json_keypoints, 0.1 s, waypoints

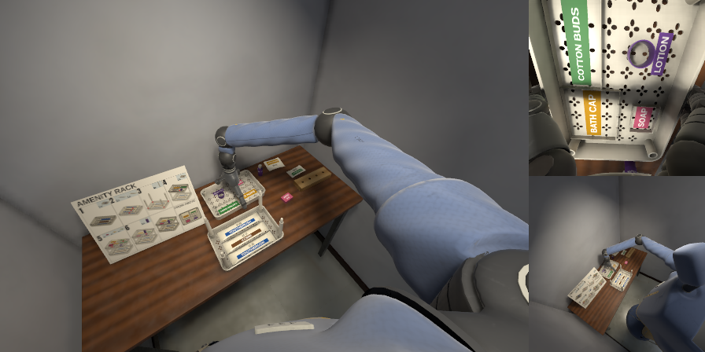R 826 -42 23, 1 1 -100, 94 33 1, 152, tips 0 -115 160, 15 113 163, -15 114 163. Base. Head -15 47. Camera 136 -25 873, 66 -18 -73, -27 -96 0
{"arm": {"points": [825.3, -42.8, 142.9, 744.7, -70.7, 22.2, 907.2, -13.3, 23.5], "thumb": [0.0, -114.6, 160.2], "index": [15.2, 113.5, 163.0], "middle": [-15.2, 113.7, 162.9]}, "base": [0.0, 0.0, 0.000], "head": [-0.269, 0.813]}

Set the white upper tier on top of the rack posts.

{"arm": {"points": [812.4, -52.8, 193.4, 744.8, -78.5, 64.6, 905.3, -18.7, 83.6], "thumb": [0.0, -98.9, 169.5], "index": [15.2, 99.9, 170.7], "middle": [-15.2, 102.4, 169.6]}, "base": [-0.1, -0.1, -0.001], "head": [-0.268, 0.814]}
